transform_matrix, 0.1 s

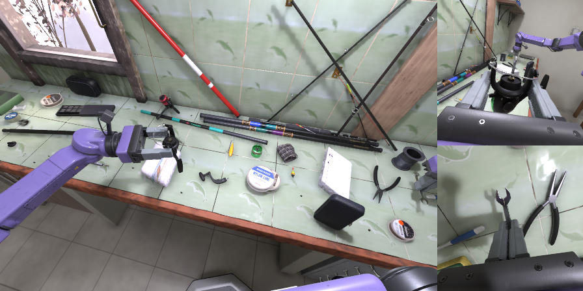R 330 -725 70, 0 1 -100, 50 86 1, 7. L 487 69 253, -9 -100 -2, -100 9 -1, 62. Base. Head -9 50. Camera 126 -12 656, 63 -10 -77, -15 -99 0
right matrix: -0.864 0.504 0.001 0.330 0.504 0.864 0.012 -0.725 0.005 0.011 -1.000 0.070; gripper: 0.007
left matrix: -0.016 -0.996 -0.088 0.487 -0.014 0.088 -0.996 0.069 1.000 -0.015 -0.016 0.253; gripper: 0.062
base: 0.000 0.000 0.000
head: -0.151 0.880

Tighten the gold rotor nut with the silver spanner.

right matrix: -0.864 0.504 0.007 0.329 0.504 0.864 -0.004 -0.729 -0.008 0.000 -1.000 0.040; gripper: 0.000
left matrix: -0.016 -0.996 -0.088 0.487 -0.012 0.088 -0.996 0.070 1.000 -0.015 -0.013 0.253; gripper: 0.052
